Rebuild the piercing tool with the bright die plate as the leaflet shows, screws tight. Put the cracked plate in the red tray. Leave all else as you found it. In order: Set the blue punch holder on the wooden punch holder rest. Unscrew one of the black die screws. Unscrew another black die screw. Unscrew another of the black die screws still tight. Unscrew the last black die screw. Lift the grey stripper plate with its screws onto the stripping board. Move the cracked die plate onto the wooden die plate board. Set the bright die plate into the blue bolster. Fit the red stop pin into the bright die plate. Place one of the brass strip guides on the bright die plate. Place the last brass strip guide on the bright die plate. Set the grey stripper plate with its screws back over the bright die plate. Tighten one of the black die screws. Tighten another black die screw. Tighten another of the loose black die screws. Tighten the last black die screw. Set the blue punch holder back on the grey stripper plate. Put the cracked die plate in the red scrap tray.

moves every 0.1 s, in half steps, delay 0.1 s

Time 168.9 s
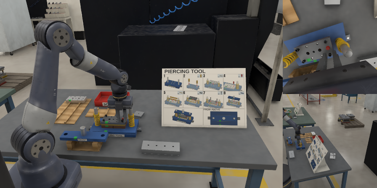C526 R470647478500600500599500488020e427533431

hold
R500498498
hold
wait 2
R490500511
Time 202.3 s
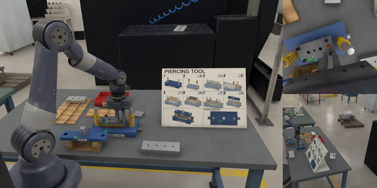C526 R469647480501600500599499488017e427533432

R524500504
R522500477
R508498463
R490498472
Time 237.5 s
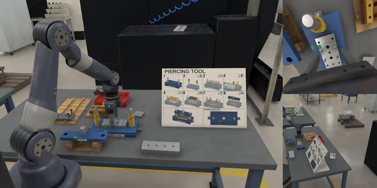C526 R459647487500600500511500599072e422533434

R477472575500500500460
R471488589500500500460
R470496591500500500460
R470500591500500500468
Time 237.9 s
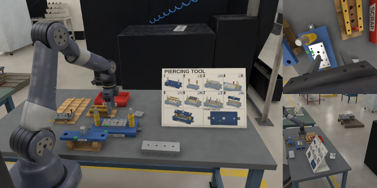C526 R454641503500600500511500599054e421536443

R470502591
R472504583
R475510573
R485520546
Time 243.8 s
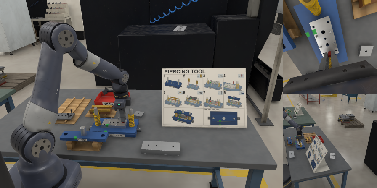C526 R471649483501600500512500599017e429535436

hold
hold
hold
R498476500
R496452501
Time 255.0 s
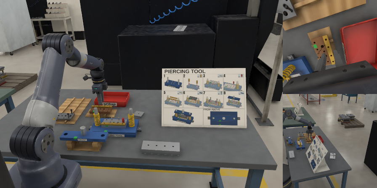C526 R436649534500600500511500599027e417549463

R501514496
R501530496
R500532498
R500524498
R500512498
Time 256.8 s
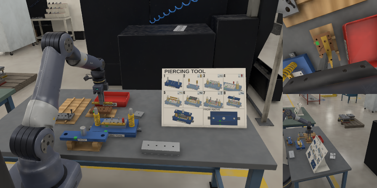C526 R439645527501600500511500599016e418544457

R546480420
R549490416498502500500
R549490414
R547492412
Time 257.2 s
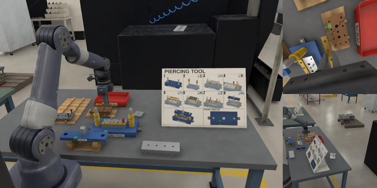C526 R449642510500600500512500599016e420538446

R547492416
R544496422
R538502433
R525516455
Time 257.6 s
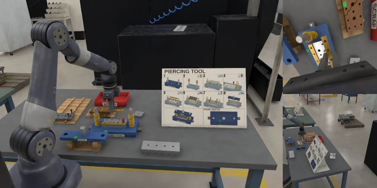C526 R459642493500600500512500599016e422533436

R511524477
R503520490
hold
hold
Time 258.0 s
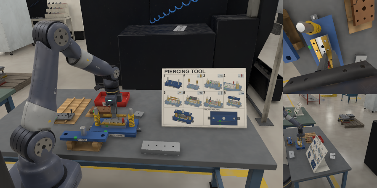C526 R460646490501600500512500599016e424534436

R500498500
hold
hold
hold
R498500500
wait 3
R500504500502502500500
R502508500
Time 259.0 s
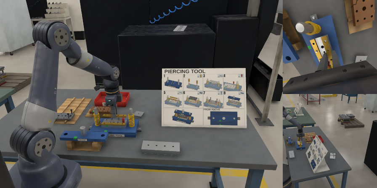C526 R460646490501600500512500599016e424534437

R502510498
R500510498
hold
hold
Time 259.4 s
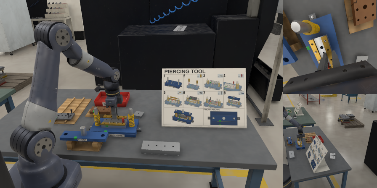C526 R460649490501600500512499599016e424535438

hold
R500506498
R500512498
R500514500
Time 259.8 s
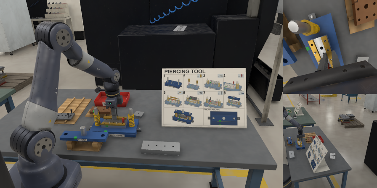C526 R460650490501600500512500599016e425535438

R500510500500500498511
R500504498
hold
hold
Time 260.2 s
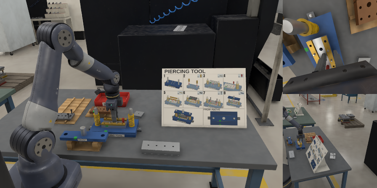C526 R460652490501600500512499599027e425536439

R500500500
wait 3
R500476498
R498450500
R496422501
R487408504
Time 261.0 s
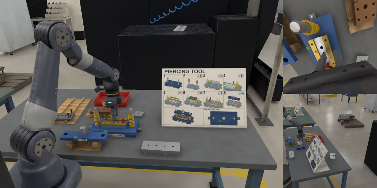C526 R460645490501600500512499599027e422533434

R462412511
R435428519
R413462526500500502500
R400496532
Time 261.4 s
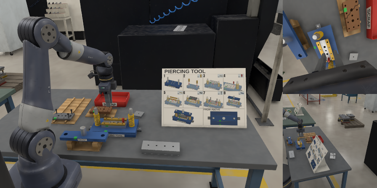C526 R450627494502600501512499599027e414529428

R396518533
R396526531500500500540
R398530531500500500540
R396532533500500502540
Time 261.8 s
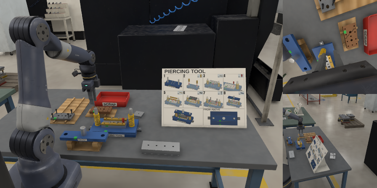C526 R428631501502600500512499599034e408530432

R398530533502500502539
R398530531
R398530531
R398530531
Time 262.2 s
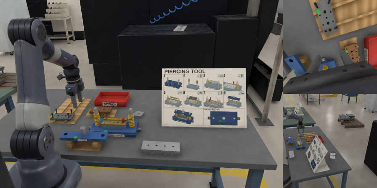C526 R405638508501600501512499599070e401532440

R400530532
R409534529500500502500
R438538521
R470540510
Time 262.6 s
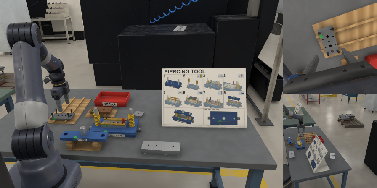C526 R385645515501600500512500599078e394537449

R492526503
hold
hold
hold
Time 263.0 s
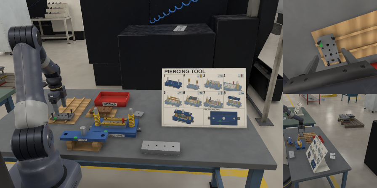C526 R383649516500600500512500599078e393539451

hold
hold
R502498498
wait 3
R503522496
R503544496
R503548496
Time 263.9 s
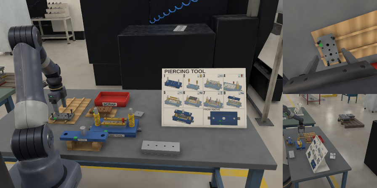C526 R383653516500600500512500599078e393540453

R502536498
R502520498
hold
R500498498
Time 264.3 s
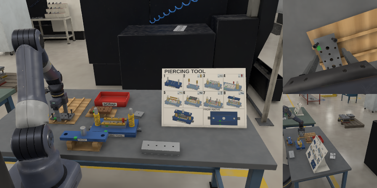C526 R383660516500600500512500599078e392542456

R500498498500498500460
R500498498500498500460
R500498498500500500460
R500498498500500500460
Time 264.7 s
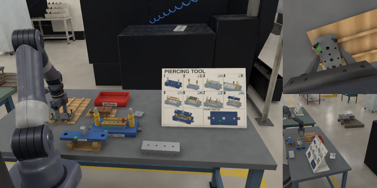C526 R383659516500600500512500599062e392542456

R502498498500500500460
R502498498500500500490
R502498498500500500490
R502498498500500500490
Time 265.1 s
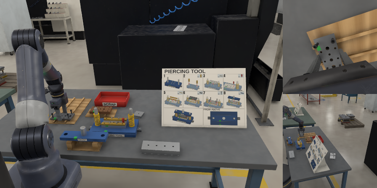C526 R383659516500600500512500599060e392542456

hold
hold
hold
hold
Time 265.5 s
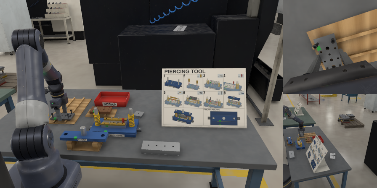C526 R383659516500600500512500599060e392542456

hold
R500482498
R500464498
R500450498
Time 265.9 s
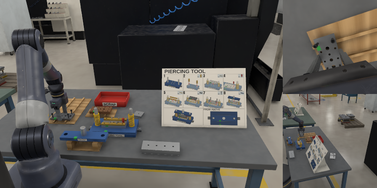C526 R383657516501600500512500599060e393541454

R502442498
R504428499
R508412497
R522404489
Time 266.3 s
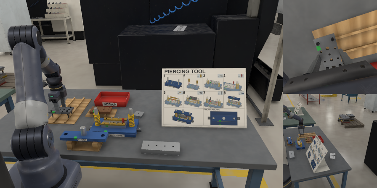C526 R383647516501600500512500599060e394538449

R539404483
R560418475
R577436469
R590456463
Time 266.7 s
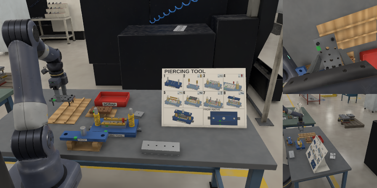C526 R393626511500600500512500599060e400530434

R597470462
R601478460
R601480460
R601480458
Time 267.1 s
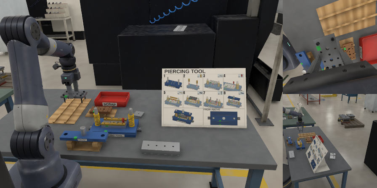C526 R414621503500600500512500599060e405528426

R601480458
R599482460
R599482460
R601488460
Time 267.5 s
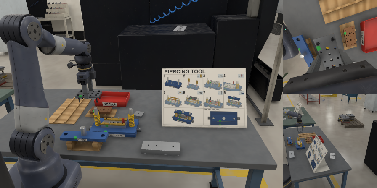C526 R433617495500600500512500599060e408527422

R599500460
R588528466
R573558472
R549582481
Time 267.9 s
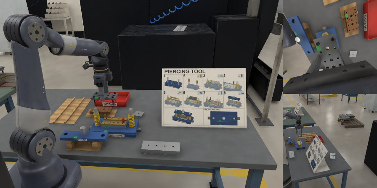C526 R455620486501600500512500599060e414528423

R524590489
R507576495
R500556498
R500526498
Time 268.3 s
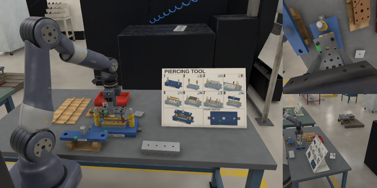C526 R460638484501600500512500599060e420531430

R498506498
hold
hold
hold
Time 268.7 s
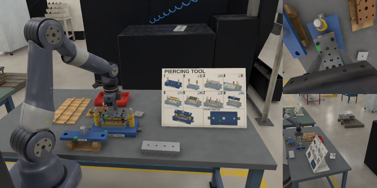C526 R460640484501600500512500599060e420531430

hold
hold
R498496500
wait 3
R500510500
R500524502502502500500
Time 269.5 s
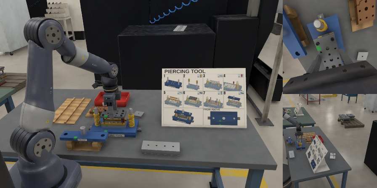C526 R460641485501600500512500599060e421531431

R500526502
R500516500
R500506498
hold
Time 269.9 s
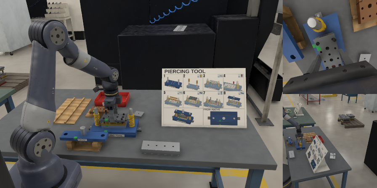C526 R460646485501600501513499599060e423532433

hold
R500504498
R500512498
R500514500
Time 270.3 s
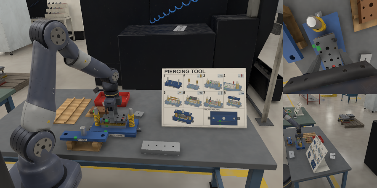C526 R460648485500600501512499599060e423533434

R500512498500500500512
R500506498
hold
hold
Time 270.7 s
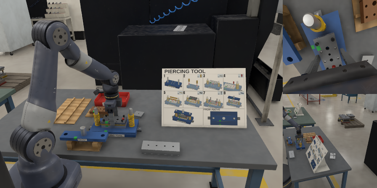C526 R460650485501600501512499599072e424533435

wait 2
R500478500
R498454500500502500500
R494438497500516500500
R491438495500532500462
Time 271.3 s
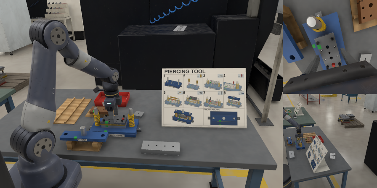C526 R460643485501600501514499599072e421531430

R487456494500546500500
R484476496500554500500
R485490494500560502500
R485496494500560502500
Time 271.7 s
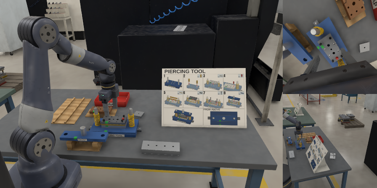C526 R457635484501600501548499588072e417529426

R485500494500560502500
R483500493500560500500
R483498493500560500500
R483498493500560500500
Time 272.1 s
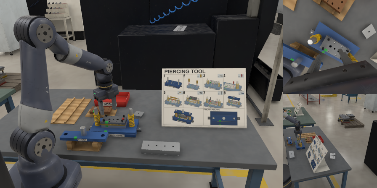C526 R454635483500600501578499562054e416528425

R485500494500560500500
R485500494500560500500
R485498494500560500500
R485500494500554502500
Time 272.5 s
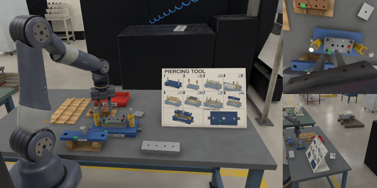C526 R450635481501600501599499516034e413528423

R488506496500542502500
R492512497500528500500
R496510497500514500500
hold
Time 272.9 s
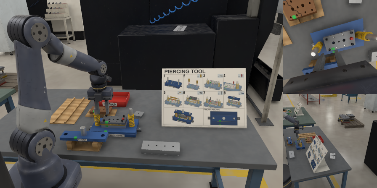C526 R447637481501600501599499488034e413528423

hold
hold
R500514500500500500486
R500528500500498500500
R500534500
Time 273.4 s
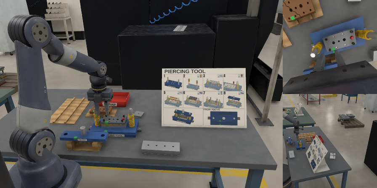C526 R447638481500600501599500488030e413528424

R500532498
R500528498
R500524498
hold
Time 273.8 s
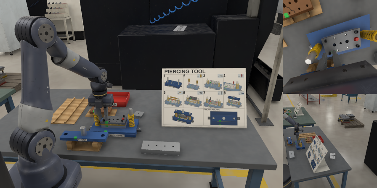C526 R447646481500600500599500489020e416530428

R500502500
hold
R500500500500500500494
hold
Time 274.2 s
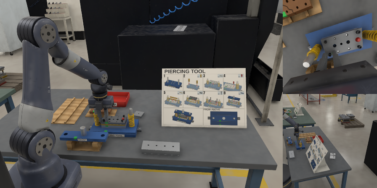C526 R447647481500600500599500489018e416530429

hold
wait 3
R489498490
R483498481
R501500482
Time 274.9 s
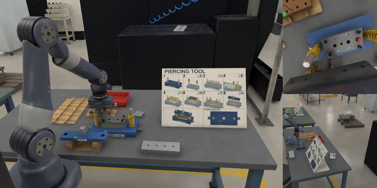C526 R447647480501600501599499489016e415529427

R522500491
R526500516
R517500535
R499500534
